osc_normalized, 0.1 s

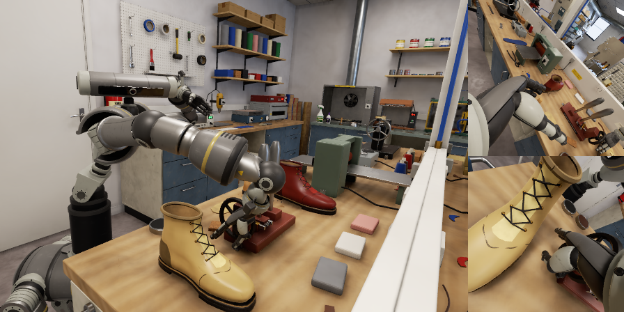R 587 -563 63, 16 -15 -98, -69 69 -22, 59, tips 20 53 94, 23 122 80, 4 128 88, -8 26 75, -17 31 80. L 489 48 364, 22 -89 -39, -89 -35 30, 81, tips 13 10 103, 18 -89 104, 3 -89 105, -11 -90 102, -24 -88 86. Camera 473 -1162 441, 14 96 -23, 99 -13 5

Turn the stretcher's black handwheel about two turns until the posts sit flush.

[-0.015, 0.016, -0.061, 0.043, 0.041, 0.007, -0.44, -0.006, 0.005, 0.001, 0.000, 0.000, 0.000, 0.000, -0.006, 0.007, 0.000, 0.000, 0.000, 0.000, 0.000, 0.000, 0.000, 0.000, 0.000, 0.000, 0.000, 0.000, -1.00, 0.000, 0.000, 0.000, 0.000, 0.000, 0.000, 0.000, 0.000, 0.000, 0.000, 0.000, 0.000, 0.000, 0.000, 0.000]
